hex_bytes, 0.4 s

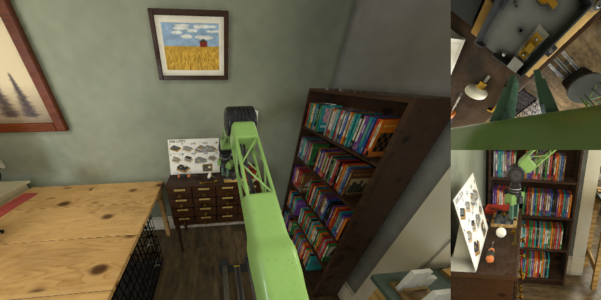R -1 690 986, 0 100 0, 87 0 -49, 30. Camera 744, 0 43 90, 100 0 0

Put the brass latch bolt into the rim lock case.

7166F683B7F7801E04B5B
